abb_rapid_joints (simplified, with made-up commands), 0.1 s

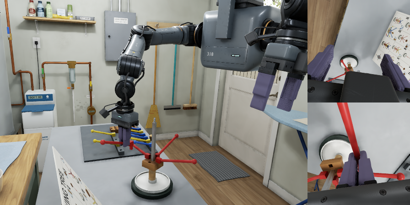R joints 88 5 -116 58 -67 11 -47, 581 -70 186, 0 0 -100, 22 -97 0, 8. L joints 135 55 -137 94 -72 24 -155, 522 413 434, 12 -10 -99, 98 -15 14, 94. Torso joints 781. Base. Camera 1037 610 550, -64 -73 -24, -76 65 4
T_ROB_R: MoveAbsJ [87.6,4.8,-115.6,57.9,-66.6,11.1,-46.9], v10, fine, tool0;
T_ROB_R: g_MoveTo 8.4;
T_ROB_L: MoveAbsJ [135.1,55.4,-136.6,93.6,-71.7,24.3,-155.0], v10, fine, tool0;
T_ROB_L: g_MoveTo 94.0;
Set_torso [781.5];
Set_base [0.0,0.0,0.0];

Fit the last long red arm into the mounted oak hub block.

T_ROB_R: MoveAbsJ [87.2,2.9,-115.2,57.2,-66.9,10.8,-45.7], v80, fine, tool0;
T_ROB_R: g_MoveTo 0.4;
